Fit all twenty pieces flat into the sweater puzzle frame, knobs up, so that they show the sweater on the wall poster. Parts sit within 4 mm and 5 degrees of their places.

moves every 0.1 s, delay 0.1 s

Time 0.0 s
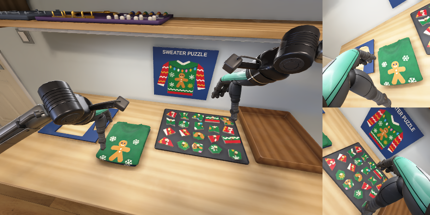C537 R552563337500600499485501599096t515488623i521606624m504606625r487607622l472604602e620509257 L455583328500600501516501401096t515512623i521394624m504394625r487393622l472396602e391564260 E491534

hold
R500503500 L500503500e502507500
R500510500e500509501 L500510500e506522501
R500519501e500519502 L500520500e508535502
R500525501499500500500e501527504 L500526501499500500500e508541502
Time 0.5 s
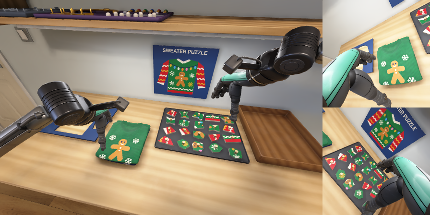C538 R552563336500600499485501599096t515488623i521606624m504606625r487607622l472604602e620508257 L455584327500600501516500401096t515512623i521394624m504394625r487393622l472396602e392566259 E491534

R500527501e502530504 L500527501e508541502
R500525501e502530503 L500524501e507538502
R500522500e503531503 L500521499e507536503
R500519499e503531503 L500519499e507535504
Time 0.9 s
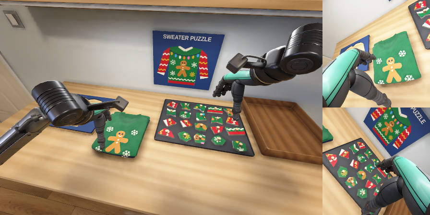C540 R553564333500600498486502599096t515488623i521606624m504606625r487607622l472604602e622509254 L455584323500600499516499401096t515512623i521394624m504394625r487393622l472396602e396572256 E491534

R500514498e503532502 L500514500501500500500e509534506
R500506499501500500500e502524501 L501506499e510527507
R500500499 Le507513504
hold
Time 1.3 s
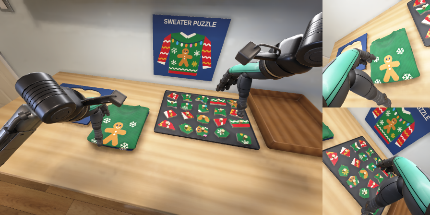C542 R553560329500600499486501599096t515488623i521606624m504606625r487607622l472604602e624514251 L456581319501600500515500401096t515512623i521394624m504394625r487393622l472396602e400577254 E491534

hold
hold
hold
Re501508503
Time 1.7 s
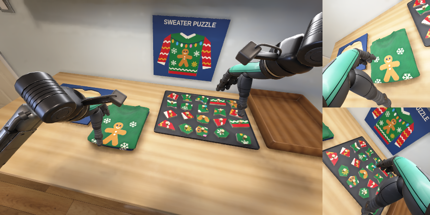C542 R553560329500600499486501599096t515488623i521606624m504606625r487607622l472604602e624514251 L456580319500600501516500401096t515512623i521394624m504394625r487393622l472396602e401578255 E491534

Re502517506
Re503521506
Re502517505
Re501514505
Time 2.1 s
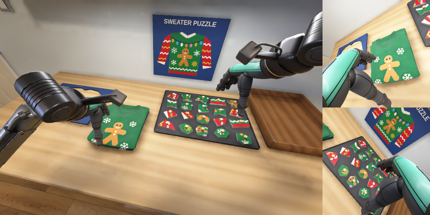C542 R553560329500600499486501599096t515488623i521606624m504606625r487607622l472604602e625519253 L456580319500600500516500401096t515512623i521394624m504394625r487393622l472396602e400578255 E491534

hold
R501500500e501508502
Re501509503
hold
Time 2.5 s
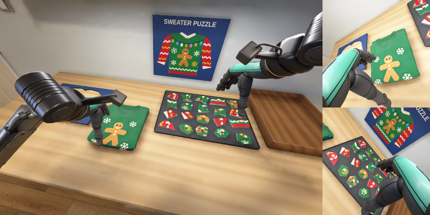C542 R553560329500600499485501599096t515488623i521606624m504606625r487607622l472604602e625524254 L456580319500600500516500401096t515512623i521394624m504394625r487393622l472396602e401578255 E491534

hold
Re500505502 Le500500500
hold
R501501500
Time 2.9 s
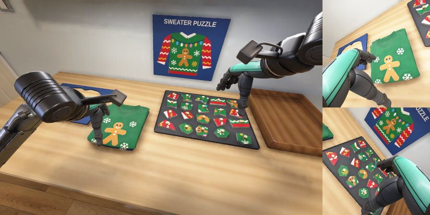C542 R553559329500600499485501599096t515488623i521606624m504606625r487607622l472604602e625526255 L456580319500600500516500401096t515512623i521394624m504394625r487393622l472396602e400578255 E491534

hold
hold
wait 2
Ri501500500m501500500r500484501l500495502
Ri502500500r500456492l502471507
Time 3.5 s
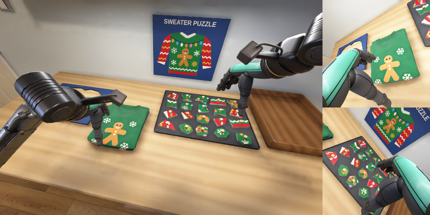C542 R553560329500600499485501599096t515488623i521606624m504606625r487606622l472604602e625527255 L456580319500600500515500401096t515512623i521394624m504394625r487393622l472396602e400578255 E491534

Rm502500500r502437465l506442492
Ri502500500r503451448l507441464
Rr502477457l505465455
Rl501492465
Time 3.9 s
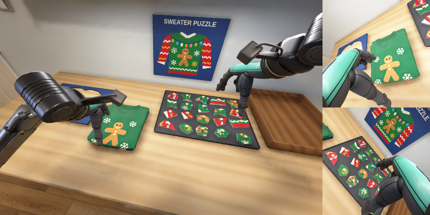C542 R553560329500600499485501599096t515488623i523605624m506606625r490540581l479540584e625527255 L456580319500600500516500401096t515512623i521394624m504394625r487393622l472396602e400578255 E491534

Rl500500488
Rt500501501i500498501m500498500r500501495l501501494
R502501500500501500500t500503501i500496501m500499500 L495499500
R506502501500502500500t500508502i500493502m500496501r500500496l501500497 L489499501500499500500
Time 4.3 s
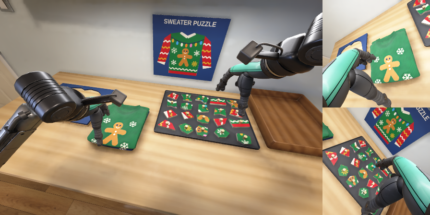C542 R553560329500600499485501599096t515489623i524605625m506605625r490540568l479539561e625527255 L456580319500600500515500401096t515512623i521394624m504394625r487393622l472396602e400578255 E491534

R511503502500503500500t500504501i500496500m500497500r500500499l500500499 L480499500500498500500
R516504503500504500500t500506501i500499500m500498500 L470499500500497500500
R521505503500505500500t500513502i500496501m500494500r500501498l500500499 L461499498500496500500
R525506504500506499500t500502500i500498500m500497500r500501500l500500501 L455499496500495500500
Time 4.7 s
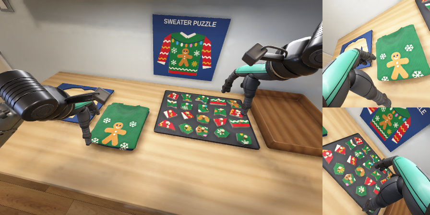C542 R559561330500600499490501600091t515495625i524600626m506602626r490540566l479539559e626530253 L446580320500600500519500402096t515512623i521394624m504394625r487393622l472396602e396577250 E491534

R527507504500506499500t500502500i500496500m500496500 L452498494500494500500
R528507503500506500500t500498499i500497499m500496500r500500501e503513486 L452498492500494500500
R528507501500507500500e503512483 L453499489500494500500
R528508500500507500500t500503499i500497499m500494499 L454499486500495500500
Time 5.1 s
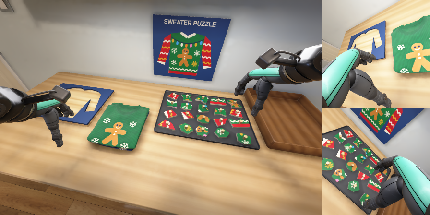C542 R570564331500600499499501600081t515499625i524594626m506597626r490540566l479539560e627537247 L426579317501600500527500404096t515512623i521394624m504394625r487393622l472396602e386572236 E491534

R528507500500506500500i500496500m500496500 L454498484500495501500
R528507500500506499500t500504500i500495500m500494500 L455498482500494501500
R528507499500507499500t500504500i500494500m500495500 L457498480500494500500e501503465
R528507497500507500500t500505500i500495500m500494500 L457499478500495500500e509514469
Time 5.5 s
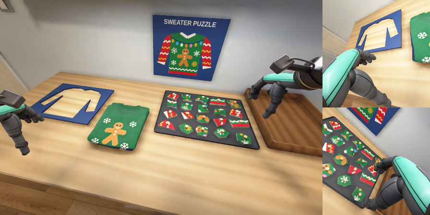C542 R582567331500600499509501600072t515503625i524589625m506590625r490540566l479539560e627542240 L406579310500600501534501406096t515512623i521394624m504394625r487393622l472396602e380567219 E491534

R529507496500506500500i500495500m500495500 L459499475500495500500e514518473
R529507496500506500500t500505500i500495500m500495500 L460498473499494501500
R529507495500507499500t500504500i500495500m500495500 L462498471499494501500
R529507494500507499500t500506500i500495500m500495500 L463499470499495500500
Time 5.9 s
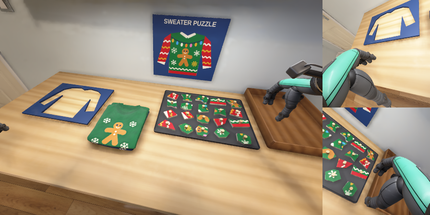C542 R595570330500600499518501598060t515508624i524583625m506584625r490540566l479539560e626548234 L389578299500600501541501409096t515512623i521394624m504394625r487393622l472396602e385574207 E491534

R529507493500506500500t500509500i500495500m500495500e497509483 L465500468500495500500
R528507492500506500500t500505500i500495500m500495500 L467499466500495501500
R528507491500506500500t500504500i500495500m501495500 L469499464499494501500
R528507490500507500500t500505500i500495500m501495500 L471499464499494500500
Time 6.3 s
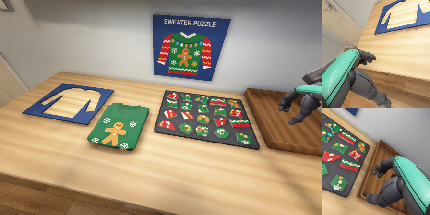C542 R607574327500600500528501596047t515516624i524577625m506578625r490540566l479539560e625553227 L374577285500600501548501412096t515512623i521394624m504394625r487393622l472396602e393580198 E491534

R526507491500506499500t500509500i500495500m500495500 L476500466499495500500
R522506491500505499500t500505500i500495500m500495500 L480500469499496500500
R516504493500504500500t500504500i500495500m500495500 L486500477499497500500
R510502495t499504500i500495500m500495500 L491500485
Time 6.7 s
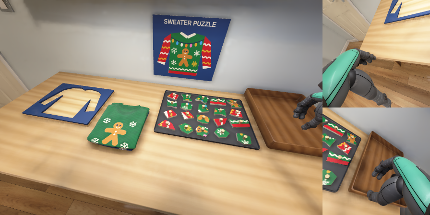C542 R617576323500600500536500593034t516522625i524571625m506572625r490540566l479539560e623557221 L363577271500600500554501416096t515512623i521394624m504394625r487393622l472396602e399584192 E491534

R505501498500501500500i500496500m500495500 L495500492500499500500
R502500500t500502500i500499500m500499500
Rt501508498i500496499m500496499r500500499l500500499
Rt500501500i500499500m500499500r500500501l501500500
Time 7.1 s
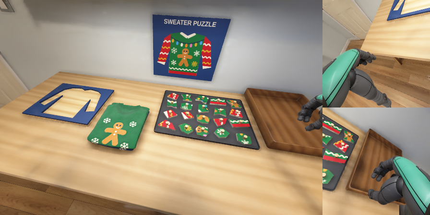C542 R619577322500600500537500593026t515526625i524567625m506567625r490540566l479539560e622558220 L362577268500600501555501417096t515512623i521394624m504394625r487393622l472396602e401585191 E491534

Rt500503500i500499500m500498500r500499500
Rt500505499i500498500m500497499r500500498l500500499 B503504505
Rt500499500i500501500m500501500r500500499l500500501 B509513516
Ri500501500m500501500r500500501l500500501 B516524529
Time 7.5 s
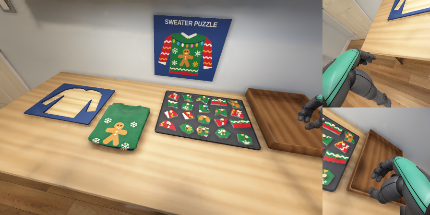C542 R619577322499600500537500593020t515530624i524565625m506565625r490540566l479539559e621558220 L361576268499600500555501417096t515512623i521394624m504394625r487393622l472396602e400585192 E491534

Rr500500501l500500501 B522534540
Rr500500501 B527543550
B531549557
B533553562
